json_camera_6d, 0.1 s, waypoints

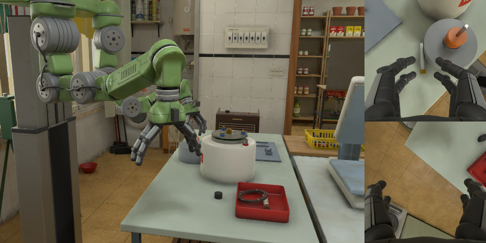R -39 91 869, -1 98 21, 88 -9 46, 126, tips 19 -85 140, 18 85 140, -18 85 140, -18 -85 140. L 72 55 1631, 29 93 -24, -83 11 -55, 40, tips 18 28 147, 18 -28 147, -18 -27 146, -18 28 147. Base. Camera 503, 1 -98 -21
{"right": {"position": [-0.039, 0.091, 0.869], "rotation": [-0.468, -0.195, 0.862, 0.884, -0.091, 0.459], "gripper": 0.126, "thumb": [0.019, -0.085, 0.140], "index": [0.018, 0.085, 0.140], "middle": [-0.018, 0.085, 0.140], "ring": [-0.018, -0.085, 0.140]}, "left": {"position": [0.072, 0.055, 1.631], "rotation": [0.484, -0.356, -0.799, -0.826, 0.114, -0.551], "gripper": 0.040, "thumb": [0.018, 0.028, 0.147], "index": [0.018, -0.028, 0.147], "middle": [-0.018, -0.027, 0.146], "ring": [-0.018, 0.028, 0.147]}, "base": [0.000, 0.000, 0.000]}

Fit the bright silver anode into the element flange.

{"right": {"position": [-0.039, 0.091, 0.869], "rotation": [-0.472, -0.193, 0.860, 0.882, -0.094, 0.463], "gripper": 0.126, "thumb": [0.019, -0.085, 0.140], "index": [0.018, 0.085, 0.140], "middle": [-0.018, 0.085, 0.140], "ring": [-0.018, -0.085, 0.140]}, "left": {"position": [0.070, 0.056, 1.635], "rotation": [0.498, -0.281, -0.820, -0.831, 0.113, -0.544], "gripper": 0.038, "thumb": [0.018, 0.026, 0.147], "index": [0.018, -0.027, 0.146], "middle": [-0.018, -0.028, 0.146], "ring": [-0.018, 0.027, 0.147]}, "base": [0.000, 0.000, 0.001]}
